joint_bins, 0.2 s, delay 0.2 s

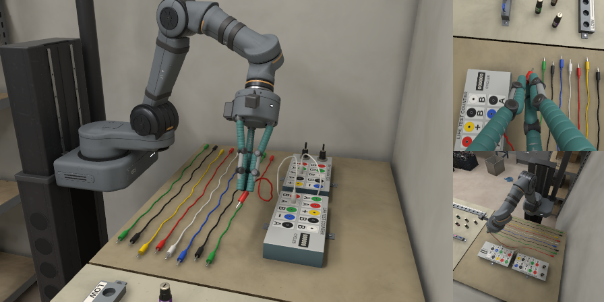R joints -4 19 13 104 -56 72 -154, 524 -226 968, -2 -53 -85, -69 -61 39, 8. Torso joints 640. Base. Camera 670 -971 1340, -23 90 -36, 97 25 1

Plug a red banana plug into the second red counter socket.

125 129 119 124 155 127 149 0 128 128 128 128
